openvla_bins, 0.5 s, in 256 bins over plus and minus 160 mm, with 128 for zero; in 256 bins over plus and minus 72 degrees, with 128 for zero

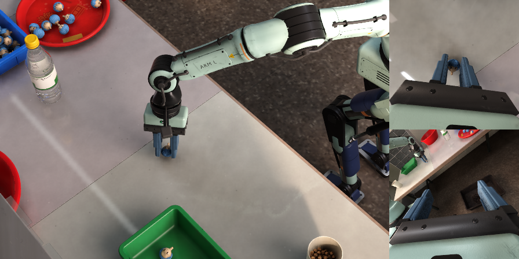R 408 -659 1742, -75 66 8, -39 -52 76, 94. L -67 49 1545, -2 76 65, -99 -10 9, 27. Camera 1333, -3 -56 -83

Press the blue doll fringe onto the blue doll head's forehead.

128 128 128 128 128 128 255 128 123 120 128 128 128 61
